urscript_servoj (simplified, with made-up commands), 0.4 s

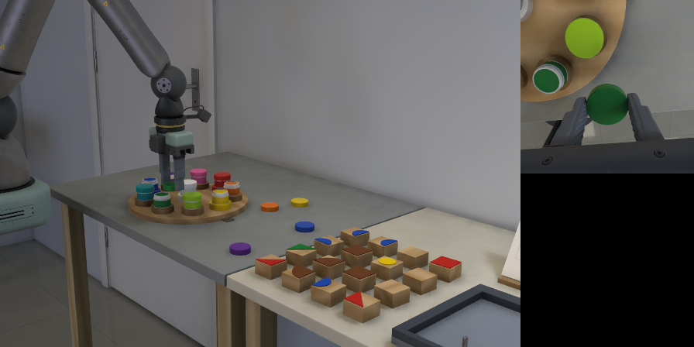R joints 36 20 -10 125 6 35 -50, 329 -283 106, 0 0 -100, 0 -100 0, 43. Torso joints 525. Camera -479 -1511 522, 63 73 -26, 75 -66 0
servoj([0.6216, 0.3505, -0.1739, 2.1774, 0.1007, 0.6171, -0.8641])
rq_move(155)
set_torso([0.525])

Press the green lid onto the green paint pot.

servoj([0.4680, 0.2937, -0.1503, 2.2722, 0.0816, 0.5798, -0.6779])
rq_move(181)
